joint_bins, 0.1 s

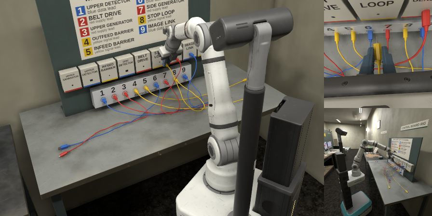R joints 37 19 93 10 39 -18, 581 -360 215, 45 -20 -87, -42 -91 -1, 13. Torso joints 428. Base. Camera -336 871 936, 52 -66 -54, -81 -59 -6

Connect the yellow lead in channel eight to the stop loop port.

128 132 125 128 127 129 0 128 128 128 128
